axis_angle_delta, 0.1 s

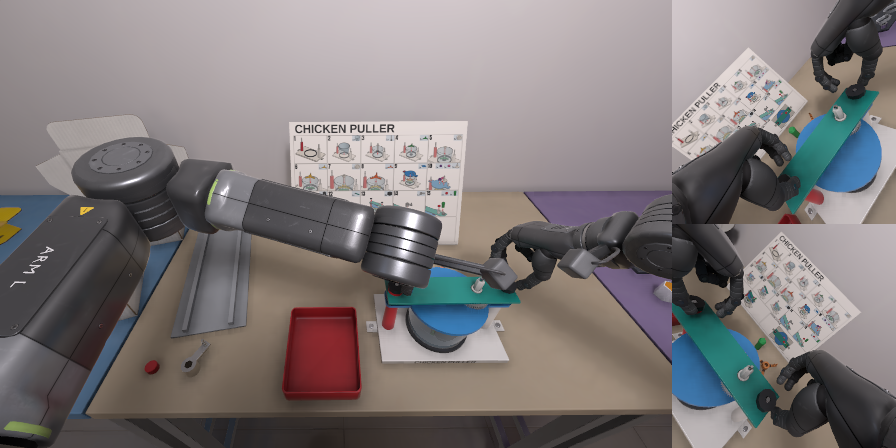R 430 -277 147, 5 2 -100, 91 42 5, 30, tips 13 25 124, 24 70 125, 6 70 125, -10 40 66, -21 39 60. L 400 -91 148, 6 -2 -100, -96 26 -6, 25, tips 21 -30 123, 24 -70 125, 6 -70 125, -10 -40 66, -21 -39 60. Base. Camera 86 2 546, 75 7 -66, 8 -100 -1

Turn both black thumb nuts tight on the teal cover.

right position: -1.8 1.0 0.0; rotation: -0.56 0.81 0.18 0.1; gripper: 3.4; thumb: 0.2 -0.5 0.0; index: 0.0 0.0 0.0; middle: 0.0 0.0 0.0; ring: 0.0 0.1 -0.1; little: 0.0 0.0 0.0
left position: 0.2 1.9 0.0; rotation: 0.82 0.50 0.27 0.2; gripper: 3.3; thumb: -0.5 0.8 0.1; index: 0.0 0.0 0.0; middle: 0.0 0.0 0.0; ring: 0.0 0.0 0.0; little: 0.0 0.0 0.0
base: 0.0 0.0 0.0
